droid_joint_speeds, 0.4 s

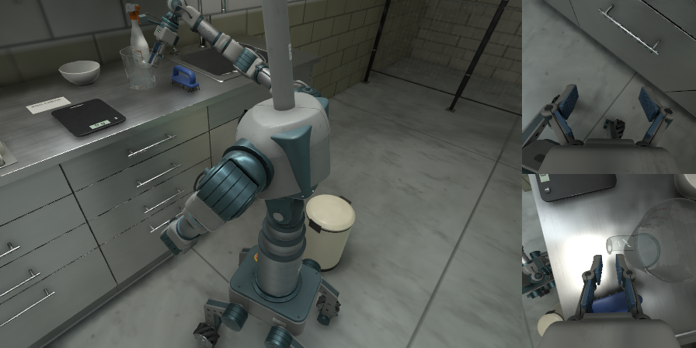R joints 104 33 -50 61 -91 98 -35, 685 -230 1039, 28 47 -83, 89 -46 4, 22. L joints 45 1 -98 82 -2 -94 -65, 391 -51 472, 59 22 -77, 36 -93 1, 96. Torso joints 196. Base. Camera -185 614 1441, 32 -70 -63, -89 -45 5

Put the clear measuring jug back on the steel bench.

[0.08, 0.29, 0.12, 0.51, 0.02, 0.01, 0.30, 0.60, 0.00, 0.00, 0.00, 0.00, 0.00, 0.00, 0.00, 0.00, 0.000, 0.000, 0.000, 0.000]
